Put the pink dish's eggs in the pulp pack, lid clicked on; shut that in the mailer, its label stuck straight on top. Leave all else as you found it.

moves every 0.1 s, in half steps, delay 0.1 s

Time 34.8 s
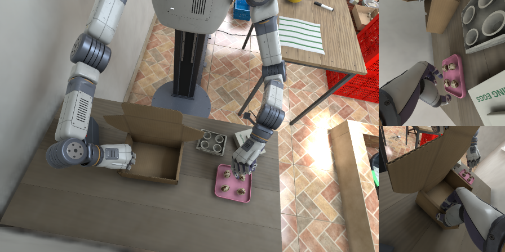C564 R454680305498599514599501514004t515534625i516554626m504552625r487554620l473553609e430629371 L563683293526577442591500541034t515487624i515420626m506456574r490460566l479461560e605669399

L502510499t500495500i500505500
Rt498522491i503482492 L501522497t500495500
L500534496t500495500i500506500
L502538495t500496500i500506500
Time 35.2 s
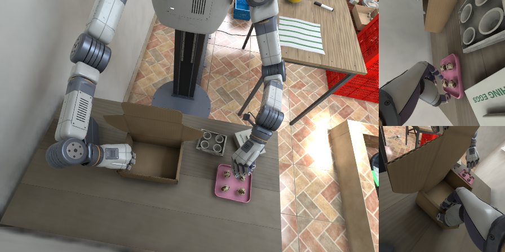C564 R454680305498599514599501514004t515534625i519554626m504552625r487554620l473553609e430629371 L563686292526577442591500541027t515483624i515424626m506456574r490460566l479461560e605670399

Ri500484493 L502534495t500496500i500506500
Ri499487495 L501526497t500497500i500506500e490508506
L502516499t500496500i500506500
Rt502523492i500486494l500499500 L500506500i500506500
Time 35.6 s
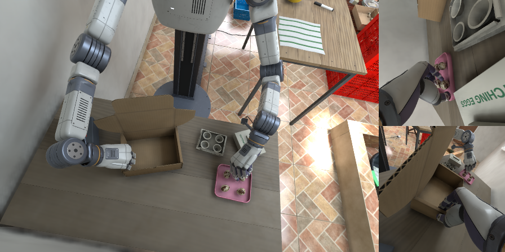C564 R454680305497599514599501514005t512533624i519552626m504553626r487555621l473554609e430629371 L564693292526577442591500541020t515479624i515431626m506456574r490460566l479461560e604671401

Lt499496500i500506500
Lt499496500i500507500
Lt500496500i501507500
Lt500499500i500503499
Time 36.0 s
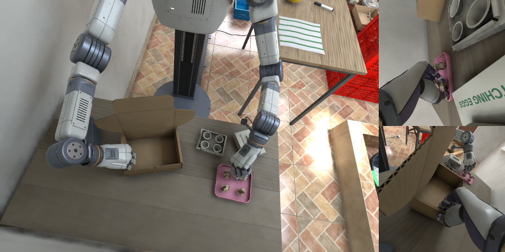C564 R454680305497599514599501514005t513533624i521552626m504553626r487555621l473554609e430629371 L564693292526577442591500541013t515475624i515438626m506456574r490460566l479461560e603671401

L500496500t501495499i501506498m500500499r500500499l500500499
R501500497500502500500 L500482500t501490498i501510497m500500497r500500497l500500497
R500500496500504500500t503523491l499498500 L499466503t501487497i502511496l501500497
R501500491499508498500 L486456519m500500497r500500497
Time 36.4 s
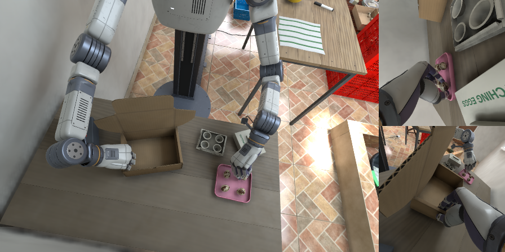C564 R455680305498599514599501513005t513533625i521552626m504553626r487555621l473554609e430629371 L563690292526577442591500541012t515475624i515440626m506456573r490460564l479461558e603671401

R500500489499508498500 L470458538503500501500t501486497i502512496m500500497r500500497l501499497
R501500491502508499500 L453476560504500500500m500500497
R501500493502506499500l500497499 L442494575505500502500m500500497r500500497
R500502496500504500500 L438502581505500502500t501488497i502513496m500500497r500500497l500500498
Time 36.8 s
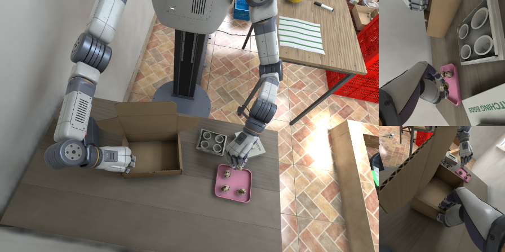C564 R455680303499599514600500508004t514534624i521552626m504553626r487554621l472553610e431628370 L556684301526578443591500541011t515474624i516439626m506456569r490460561l479460555e603672402

L439504579505500502500e472526542
L447504567m500500497r500499498l500500498e471524535
L459502553503500501500e477518529
L476502531m500500497r499499498l500499498
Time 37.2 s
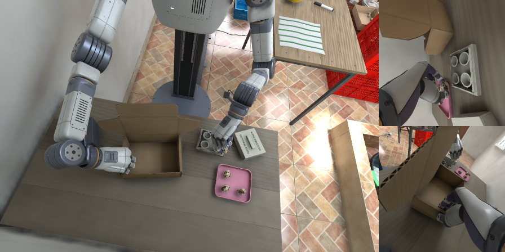C564 R455680303499599514600500507004t514534624i521553626m504553626r487554620l472552609e432628370 L544684317525580445591500541012t515474624i516440626m507456566r491459558l479460553e598677411

Rt503523492 L488502513
L497502503502500499500
Lt502487497m500499499r500498499l500499499
L500500500
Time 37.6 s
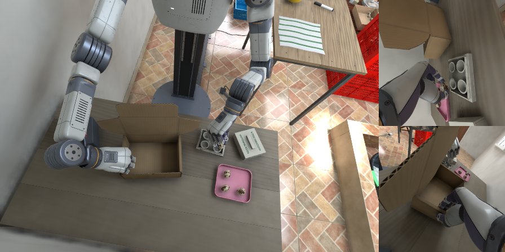C564 R455680302499599514600500507004t514534624i521553626m504553626r487554620l472552609e432628370 L542685320525580446591500541012t515474624i516440626m507456564r490459556l478459551e596678413

L500500500
hold
L499506498
L499512498
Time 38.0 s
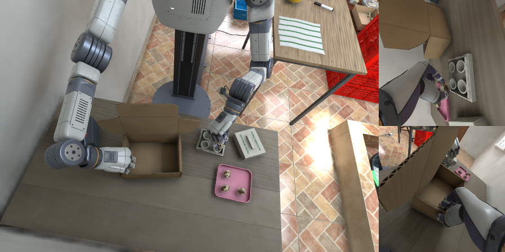C564 R455680302499599514600500507004t514534625i521553626m504553626r487554620l472552609e432628370 L542685320525580446591500541012t515474624i516440626m507455563r490457556l478458550e596678413

L500518500
L500520500
L498520501
L497516499
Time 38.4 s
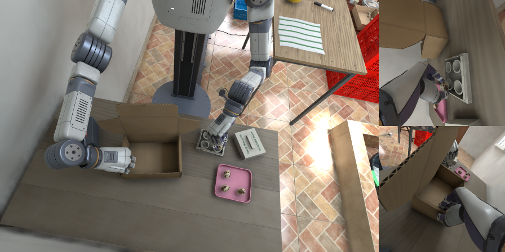C564 R455680302499599514600500507004t514534625i521553626m504553626r487554620l472552609e432628370 L542689320525581446591500541012t515474624i516440626m507455563r490457556l478458550e596679415

Rt504523492l501498499 L499508498
hold
hold
Lt501494499i501506499
L500496500t500499500i500501500
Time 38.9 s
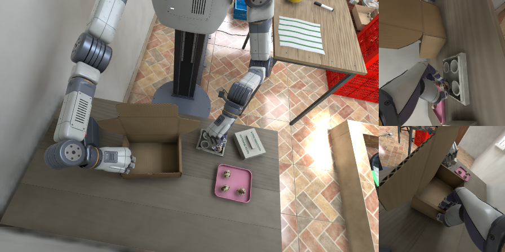C564 R455680302499599514600500507004t515534625i521553626m504553626r487554620l473552609e432628370 L542690320525580446591500541012t515474624i516439626m507455563r490457556l478458550e596679415

L500482500t500502500i500498500
L500468496t500504500i500496499
L508464471498500501500t500510499i500487499m500500502r500501502l500501501
L517470446497500499500t500515499i500481499m500499504r500503503l501502505
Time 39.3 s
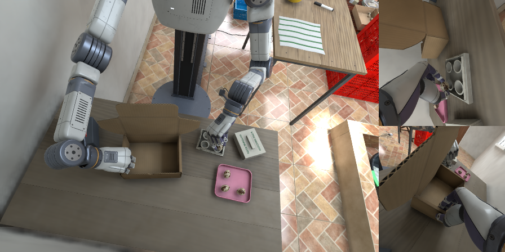C564 R455680303499599514600500507004t515534625i521553626m504553626r487554620l473552609e432628370 L542687319525580446591500541016t515477625i516437626m507455563r490457556l478458550e597678413

L522486422495500498500t500509500i500485500m500500506r500502506l500501504
L525498412495500498500t500503500i500493500m500500506r500501504l501502504
L523504419495500498500m500501505l500501504e493486455
L518504439m500501504r500500502l501501504e492490469
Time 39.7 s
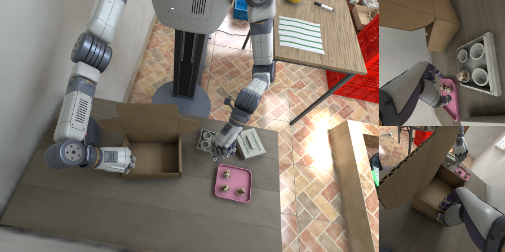C564 R455680303499599514600500507004t515534625i521553626m504553626r487554620l473552609e432628370 L546683305526579444591500541036t515488624i516419625m507455569r490459561l478460555e597675402

L509502464496500500500m500501504r500500502
L504500483r500500502
R500500500m500495497l500499500 Lr500500502l500500501
Lr500500502
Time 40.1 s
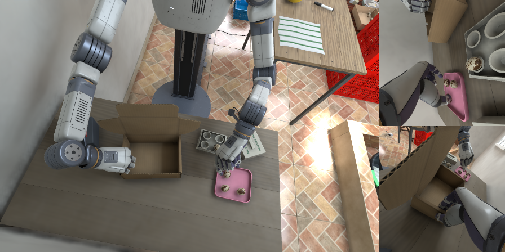C564 R455680303499599514600500507004t515534625i521553626m504553626r487554620l473552609e432628370 L549683296526577442591500541034t515487624i516420625m507456574r490459563l479461559e596673398

L500500500r500500502
hold
L500502500t500495500i500505500r500500501
L501512497
L500522496
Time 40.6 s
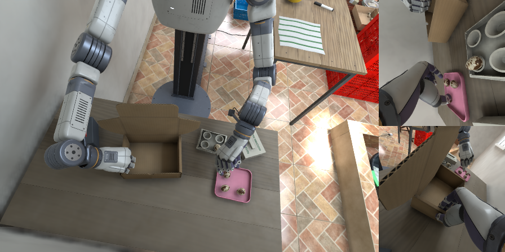C564 R455680303499599514600500507004t515534625i521553626m504553625r487554620l473552609e432628370 L549684295526577442591500541031t515485624i516422625m507456574r490460566l478461559e596673398

L500532496t500496500i500504500
L501538493i500504500
L502536495t500497500i500504500
L502528495t499497500i499504500
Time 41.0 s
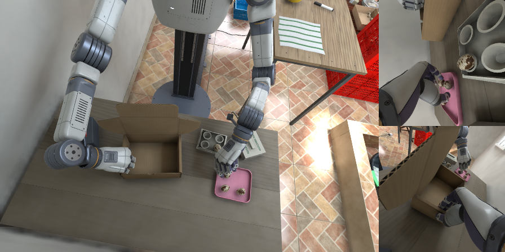C564 R455680303499599514600500507004t515534625i521553626m504553625r487554620l473552609e432628370 L549690294526577442591500541024t515481624i516427625m507456574r490460566l478461559e596674399

L501514497t499496500i499504500
Lt500496500i500504500
L500500500t500496500i500505500
L500500500t500496500i500505500
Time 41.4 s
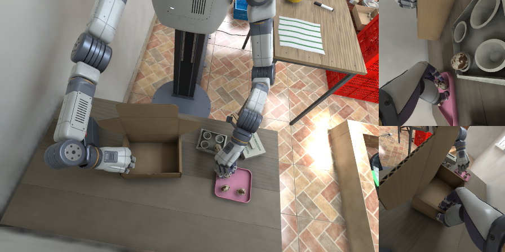C564 R455680303499599514600500507004t515534625i521553626m504553625r487554620l473552609e432628370 L549693294526577442591500541018t515476624i515431625m507456574r490460566l478461559e595674400

Lt500496500i500505500
Lt500501500i500501500
L500496500t501496499i501505498m500500499r500500499
L500480500t501492498i502509497m500500497r500500497l501500498
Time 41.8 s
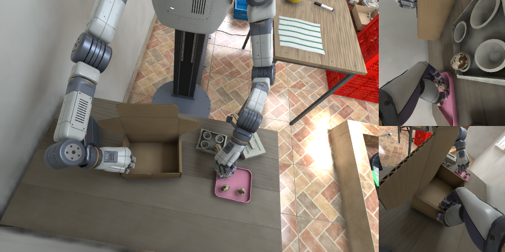C564 R455680303499599514600500507004t515534625i521553626m504553625r487554620l473552609e432628370 L549693294526577442591500541015t515475624i515434626m507456574r490460566l478461559e595674400

L499460503500502500500t501488497i502511497
L499446524503508501500m500500497r500500497l501499497
L496438549504516500500m500500497r500500497e532488504
L495446578506526500500m500500497l501500498e547486520
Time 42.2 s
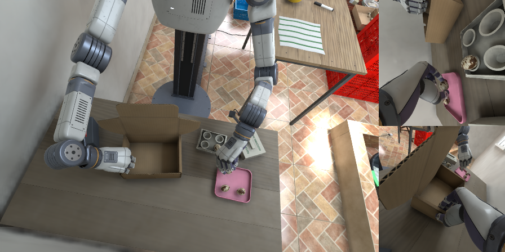C564 R455680302499599514600500507004t515534625i521553626m504553625r487554620l473552609e432628370 L549684297524577441593500538013t515474624i516435625m507456571r490460562l479460557e598673398

L492466598507534501500m500500497r500500497l500500498e558484537
L491496607507536501500m500500497l500500498e560484553
L491520605509536501500e555486562
L492532587507530501500m500500497r500499497l500499498
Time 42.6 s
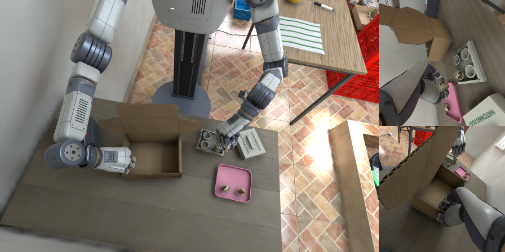C564 R455680303499599514600500507004t515534625i521553626m504553625r487554620l473552609e432628370 L546679317509580441599499515013t515473624i516435625m507456567r490460559l479460554e609670406

L494530565505522502500
L497522540504514500500m500500497l500499498
L499512518
Lm500499498r499499499l500499499
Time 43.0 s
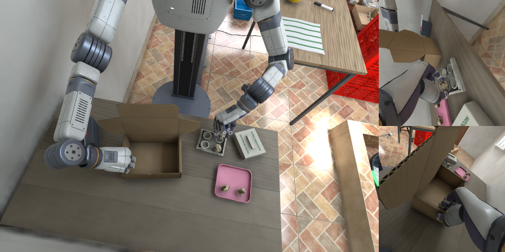C564 R455680303499599514600500507004t515534625i521553626m504553625r487554620l473552609e432628370 L545684329501582443600500501013t515473624i516435625m507456564r491459557l479459552e616668415

L499502503
hold
L500500500
hold
L500506500
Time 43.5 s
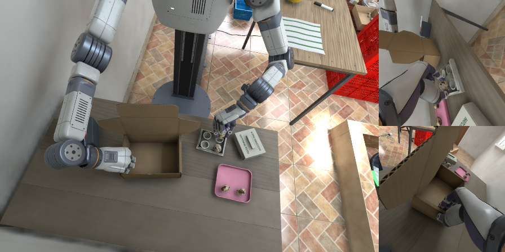C564 R455680303499599514600500507004t515534625i521553626m504553625r487554620l473552609e432628370 L545685330501582443600500501013t515473624i516435625m507455562r490458556l478458551e616667416

L500512500
L500518500
L500520500
L500518500
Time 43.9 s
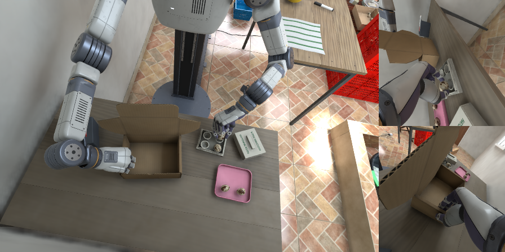C564 R455680303499599514600500507004t515534625i521553626m504553625r487554620l473552609e432628370 L545688330501582443600500501013t515473624i516435625m507455562r490458556l478458551e616668417

L500514500
L500508500
hold
hold
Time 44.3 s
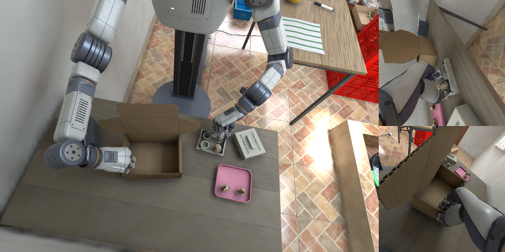C564 R455680303499599514600500507004t515534625i521553626m504553625r487554620l473552609e432628370 L545690330501582443600500501013t515473624i516435625m507455562r490458556l478458551e616668418

Lt501495499i501505499
L500496500t501500500i500501500
Rt504523491m500496498l499498499 L500480500t500502500i500498500
L501466493t500504500i500496500
L509464464498492501500t499511500i500488500m500501503r500501502l500501501e491500471
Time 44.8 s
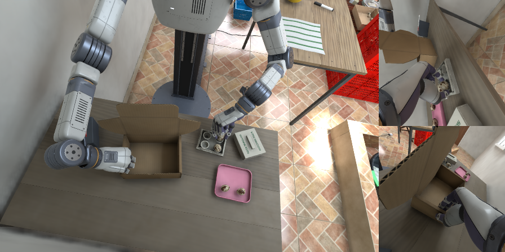C564 R455680303499599514600500507004t515534625i521553626m504553625r487554620l473551609e432628370 L545688330501582443600500501016t516475624i516434625m507455562r490458556l478458551e616668417

L520472432496484500500t500512500i500486500m500501506r500503503l500502504e479506459
L526484410493478499500t500508501i500490500r500501506l500501503e472508451
L528496398493476499500i499496500m499500506l501501505e468508448
L529502396493476499500m499500506r500500503l501501504e464506448
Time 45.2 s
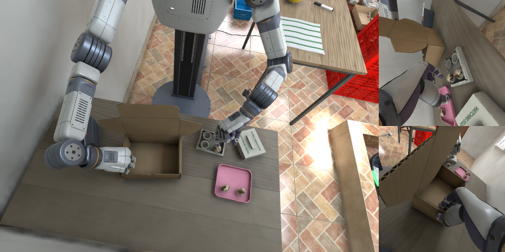C564 R455680303499599514600500507004t516534625i521553626m504553625r487554620l473551609e432628370 L549682318507580441599499511033t515486624i516420625m507456568r490460560l478460554e613668409

L530502393491474499500r500500502l501501504
L531502395491474499500r500500502l500500502
L530502397492476497500m500500501r500500502
L524502410492478497500r500500502l500500501
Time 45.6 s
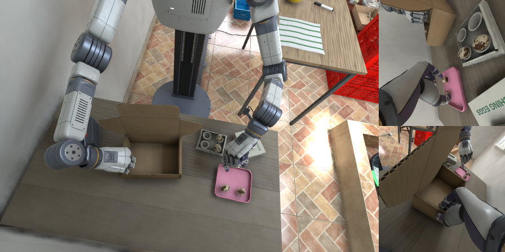C564 R455680303499599514600500507004t516534625i521553626m504553625r487554620l473551609e432628370 L556683295518578439596500529034t515486625i515420626m506456573r490460564l478461559e605669398

L519502430493482499500r500500502
Rt503522492i498484493l501499500 L511502459496490500500
L506500483
L502500495m500500501
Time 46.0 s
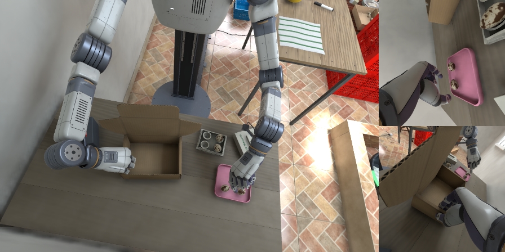C564 R455680302499599514600500507004t516534625i520553626m504553625r487554620l473551609e432628370 L560683280527575439591500540034t515486625i515420626m506456574r490460566l478461560e599668389

hold
Ri503483493
hold
L500502500t500495500i500505500
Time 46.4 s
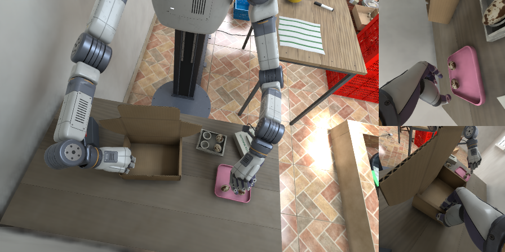C564 R455680303499599514600500507004t515534624i516553626m504553625r487554620l473551609e432628370 L561683279527575439591500540034t515486625i515420626m506456575r490460566l478461560e599667389

L500512500
Rt504522492l499499500 L501522497t500495500i500505500
L502534495t500495500i500506500
L501538493t500495500i500506500e488510507
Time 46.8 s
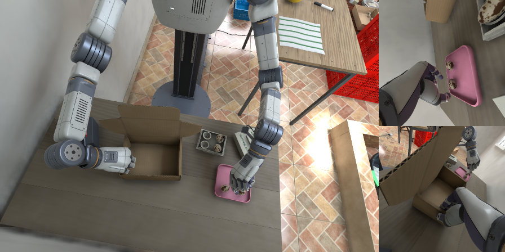C564 R455680303499599514600500507004t515534624i517553626m504553625r487554620l472550609e432628370 L561686279527575439591500540026t515482625i515424626m506456574r490460566l478461560e599668389

L502536495t500495500i500506500
L501528497t500495500i500506500
Rt503522492i503482492l500499500 L502516499t500495500i500506500
Lt500497500i500506500
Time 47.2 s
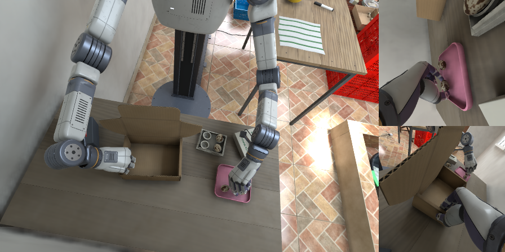C564 R455680303499599514600500507004t515534624i517553626m504553625r487554620l472550609e432628370 L561693278527575439591500540018t515476625i515431626m506456574r490460566l478461560e597669390

Lt500496499i500505499m500500499
Lt501491498i501509498m500500497r500500498l501500498
Lt501487496i502512496r500500497
Rt502522492i501483493l500498499 Lm500500497l501499497
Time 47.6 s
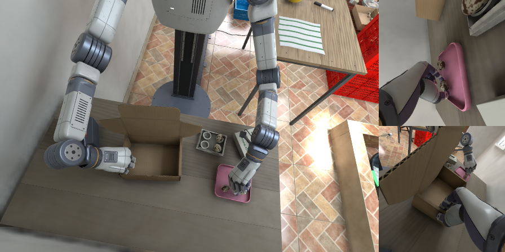C564 R455680303499599514600500507004t515534625i519553626m504553625r487554620l472550609e432628370 L561693278527575439591500540015t515475625i515433626m506456572r490460564l479461558e597670391

Lt502486497i502513497m500500497r500500497
Lm500500497r500500497l501500498
Lm500500497l500500498
Lm500500497r500500497l500500498
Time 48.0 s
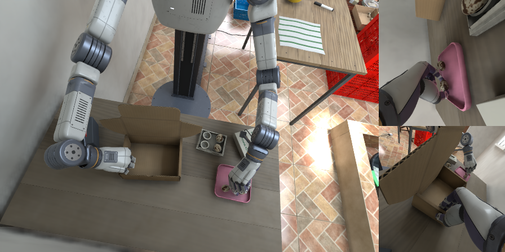C564 R455680303499599514600500507004t516534625i520553626m504553625r487554620l472549609e432628370 L561693278527575439591500540015t515474624i515433626m506456569r490460562l479460556e597670391

hold
Rt500522492i500484493m500497499l500499500 Lm500500497r500499497l500499498
L499494498
L499476498m500500497r500499498l500499498
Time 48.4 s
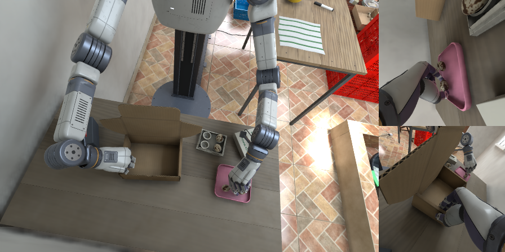C564 R455680303499599514600500507004t516534625i521553626m503553625r487554620l472549609e432628370 L561693278527575439591500540015t515474625i515433626m506456566r490460559l478460553e597670391

Ri498485494 L494460507500502500500
L484454526502508499500
L469462547503518501500m500499499r500499499l500499499
Rt499522492l501499499 L456482567504526500500
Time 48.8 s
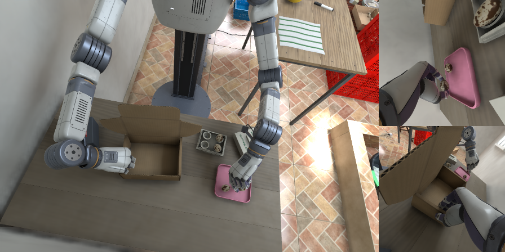C564 R455680302499599514600500507004t516534625i522553626m503553626r487554620l472549609e432628370 L559685281524575438593500537015t515474625i515433626m506456563r490459557l478459552e599668390

L450498579504530500500
L447502582504532500500r499499499
L447502582506532500500e518504527
L445502583507534501500e512504525
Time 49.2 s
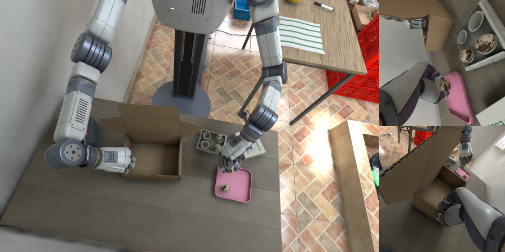C564 R455680303499599514600500507004t516534625i522553626m503553626r487554620l473549609e432628370 L548684298511577437599499515015t515474625i515433626m506455563r490458556l478458551e604668396

L445504583507534501500
L446504580504532500500
L450502574504530500500
L458502562504526500500
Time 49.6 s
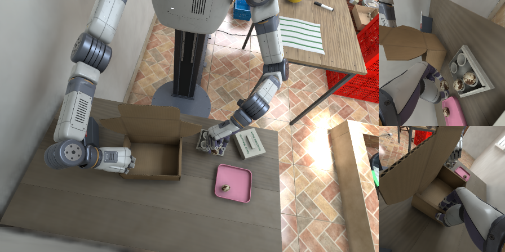C564 R455680303499599514600500507004t516534625i522553626m503553626r487554620l473549609e432628370 L535684315496579439600499492015t515474625i515433626m506455563r489458556l478458551e607669401

L470502544504518500500
Rt498522492i498485493l501499500 L484502524503510501500
L495500509
L498500501
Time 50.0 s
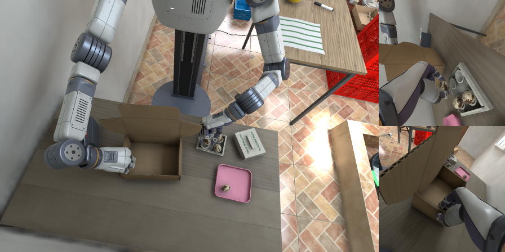C564 R455680303499599514600500507004t516534625i523553626m503553626r487554620l473550609e432628370 L530685323488580441598500480015t515474625i515433626m506455563r489458556l478458551e608669402

hold
hold
hold
L502506499
L502512499
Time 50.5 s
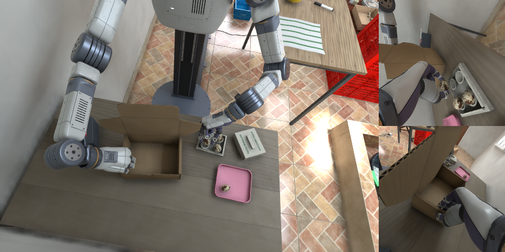C564 R455680302499599514600500507004t516534625i523553626m503553626r487554620l474550609e432628370 L529685323488580442598500480015t515474625i515433626m506455563r489458556l478458551e608669402

L500518500
L500520500
L500518500
L500514500
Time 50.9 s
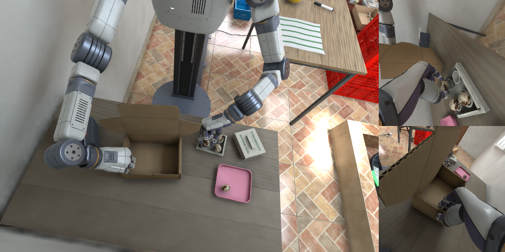C564 R455680302499599514600500507004t516534625i523553626m503553626r487554620l474550609e432628370 L530688323488580442598500480015t515474625i515433626m506455563r489458556l478458551e608669404

L500508500
hold
Rt497522492l502498499
hold
Lt502490498i501510497
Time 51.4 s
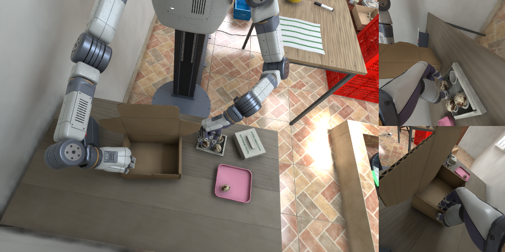C564 R455680302499599514600500507004t516534625i523553626m503553626r487554620l474550609e432628370 L530690323488580442598500480015t515474625i515433626m506455563r489458556l478458551e608670404

Lt500497499i500503499
Rl500499499 L500496500t500501500i500499500
L500484500t500503500i501497500
L500470496500498500500t500505500i501495500e496498489
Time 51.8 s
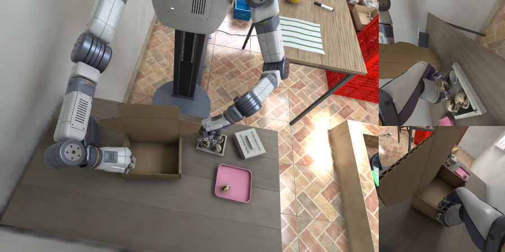C564 R455680302499599514600500507004t516534625i523553626m503553626r487554620l474550609e432628370 L530689323488580442598500480018t515476625i515432626m506455563r489458556l478458551e608670404

L507464475500490500500t500514500i500486500m500501505r500500503l501502503e491500482
L517466452497480499500t500510500i500489500m500501506r500501504l500501503e486500476
L526480431496470500500i499493500m500500506r500502507l500501504e479502476
L530496419496464500500t500501500m500500506r500500504e471506477
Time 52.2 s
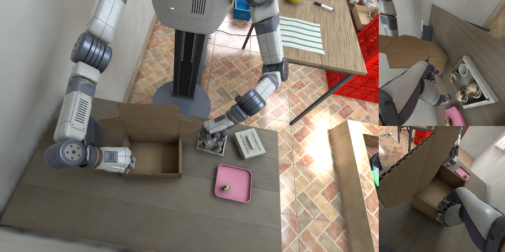C564 R455680303499599514600500507004t516534625i523553626m503553626r487554620l474551609e432628370 L533682314496579439600500494035t515487625i515419626m506456568r490459560l478459554e605669399

Ri496484493m501496498l501499499 L532502414496460500500i500501500m500500505r500500504l501502504e464508476
L532502414495460498500m500501504e461508473
L531502412493460499500r500500502l501501503
L530502414493462499500r500500502
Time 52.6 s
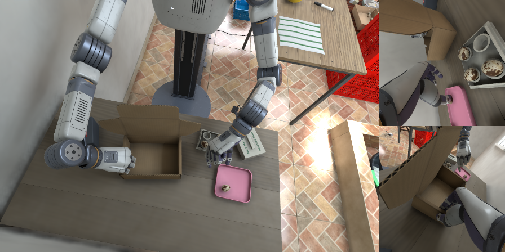C564 R455680303499599514600500507004t513534625i516553625m504553626r487554620l473551608e432628370 L540683298513578438598499519034t515487625i515420626m506456573r490459564l478461558e600671395

Rt502522492l501500500 L525502427495468498500
L520502442496474500500r500501501
L512500465496484500500
Ri503483493l499500500 L506500483497492499500
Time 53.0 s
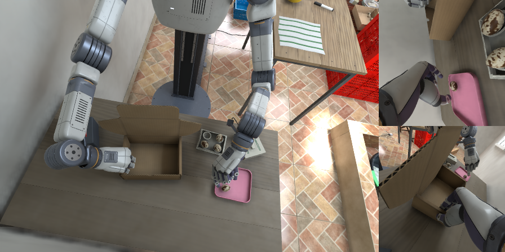C564 R455680303499599514600500507004t513534625i516553626m504553626r487554620l474551609e432628370 L545683284526576440592500540034t515487625i515420626m506457574r490459566l479461559e592671389

hold
hold
hold
L502510499t500495500i500505500
Rl499499500 L503522497
